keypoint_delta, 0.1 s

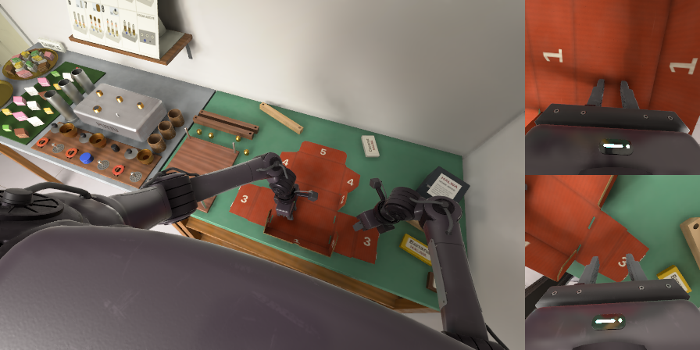R 332 749 255, -6 99 8, 95 4 30, 50. L 107 824 327, 23 97 -8, -36 0 -93, 30. Base. Camera 841, 0 86 51, 100 0 0

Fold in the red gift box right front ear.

R529510486494497518500502467 L499512497498499495501499504 B500500500
